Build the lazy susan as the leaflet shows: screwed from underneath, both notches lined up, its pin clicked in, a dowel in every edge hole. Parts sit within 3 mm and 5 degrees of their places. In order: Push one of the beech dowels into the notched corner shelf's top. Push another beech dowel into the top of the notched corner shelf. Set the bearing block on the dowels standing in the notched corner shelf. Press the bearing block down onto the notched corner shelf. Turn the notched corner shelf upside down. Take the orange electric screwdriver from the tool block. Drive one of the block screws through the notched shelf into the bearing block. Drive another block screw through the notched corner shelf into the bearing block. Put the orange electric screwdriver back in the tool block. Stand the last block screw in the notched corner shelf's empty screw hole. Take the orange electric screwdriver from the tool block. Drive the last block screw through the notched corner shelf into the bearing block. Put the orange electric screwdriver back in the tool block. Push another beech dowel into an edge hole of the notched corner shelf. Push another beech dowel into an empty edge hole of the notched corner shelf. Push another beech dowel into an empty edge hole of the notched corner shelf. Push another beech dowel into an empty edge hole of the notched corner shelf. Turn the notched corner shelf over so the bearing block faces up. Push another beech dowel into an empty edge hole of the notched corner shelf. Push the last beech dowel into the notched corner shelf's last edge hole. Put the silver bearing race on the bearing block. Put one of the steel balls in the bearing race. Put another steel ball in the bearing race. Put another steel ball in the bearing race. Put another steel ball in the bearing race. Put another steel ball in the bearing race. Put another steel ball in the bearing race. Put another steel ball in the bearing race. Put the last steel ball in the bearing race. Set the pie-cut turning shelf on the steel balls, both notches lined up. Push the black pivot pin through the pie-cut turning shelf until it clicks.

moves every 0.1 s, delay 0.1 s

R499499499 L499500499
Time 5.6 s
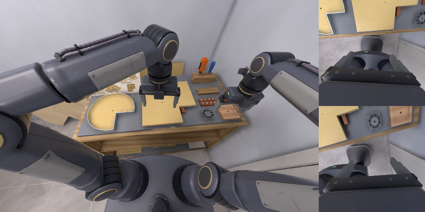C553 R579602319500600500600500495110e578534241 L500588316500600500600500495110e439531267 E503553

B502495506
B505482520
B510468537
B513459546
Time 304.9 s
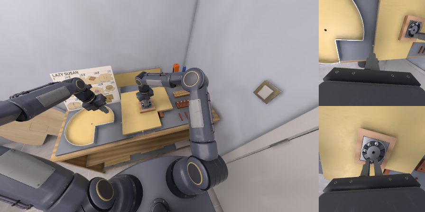C552 R474659377501600499583500556012e537572337 L419638345525597506593474525000e396553268 E486552

R494513498500499501500
R501507500
hold
R501500499
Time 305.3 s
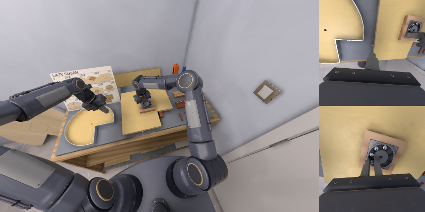C552 R470663376500600500582500557012e533575339 L419638345525597506593474525000e396553268 E486552

hold
hold
R501499499
hold
R502499499
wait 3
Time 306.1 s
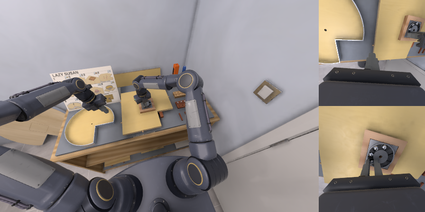C552 R471663376500600500582500557012e533575339 L419638345525597506593474525000e396553268 E486552

R501499499500500500511
hold
hold
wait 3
R504495500
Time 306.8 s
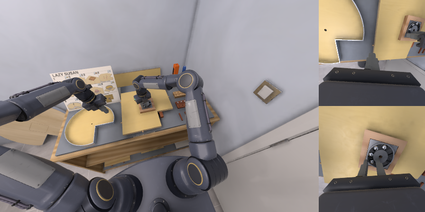C552 R471663376500600500582500557023e533575339 L419638345525597506593474525000e396553268 E486552

R511488503
R524484507500501500500
R542487511500502500500e531492498
R555494515500503500500e539494498
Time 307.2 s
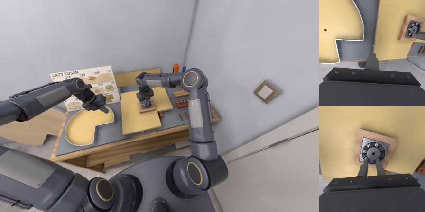C552 R478659379500600500583500556023e537572338 L419638345526596506593474525000e396553268 E486552

R562497518500503500500e540495496
R563499518500502500500e538496494
R563500517500502500500e535498493
R564499518500503500500e533500493
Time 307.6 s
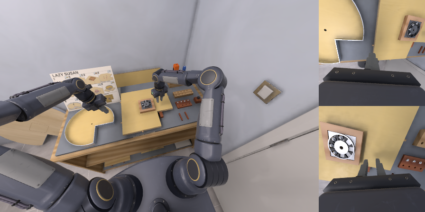C552 R503658386500600500585500553023e553569336 L419638345525596506593474525000e396553268 E486552

R563499518500503500500e531502493
R558506516501502500500e527506497
R551521514501502499500e522514502
R542532511500502499500
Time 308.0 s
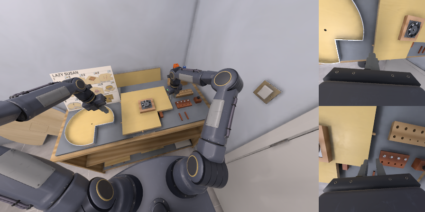C552 R529660394500600500587500550023e567570333 L418638345525597506593474525000e396553268 E486552

R527535507
R515531504
R506524501
R501515499
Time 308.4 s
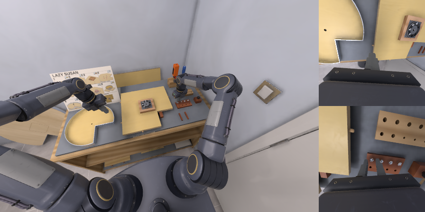C552 R540674397500600500587500549023e572578336 L418638345525597506593474525000e396553268 E486552

hold
hold
hold
hold
hold
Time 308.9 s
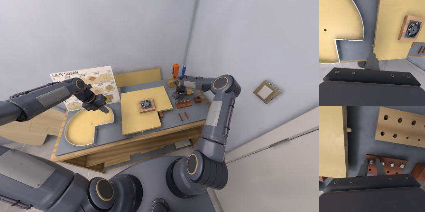C552 R540677397500600500587500549023e572580337 L418638345525597506593474525000e396553268 E486552

R499499499
hold
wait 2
R500500499500501500477
hold
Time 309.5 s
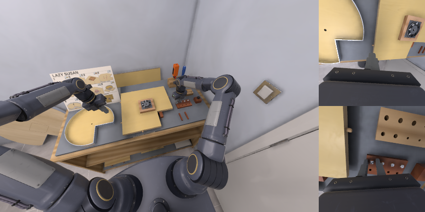C552 R540677397500600500587500548023e572580337 L418638345525597506593474525000e396553268 E486552

hold
hold
hold
hold
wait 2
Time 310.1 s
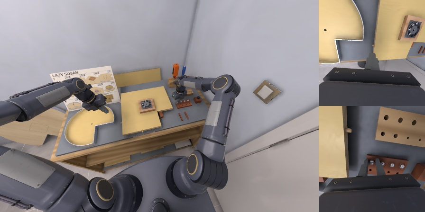C552 R539677397500600500588500548014e572580337 L418638345525597506593474525000e396553268 E486552

hold
hold
R499493499500499500500
R496480498500498500500
R490466496500496500500
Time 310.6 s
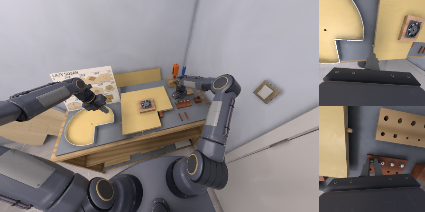C552 R539675397500600500587500549012e572579337 L418638345525597506593474525000e396553268 E486552

R482456493500494500500
R471457489500491500500
R455469484500488500500e485487497
R445485481500487500500
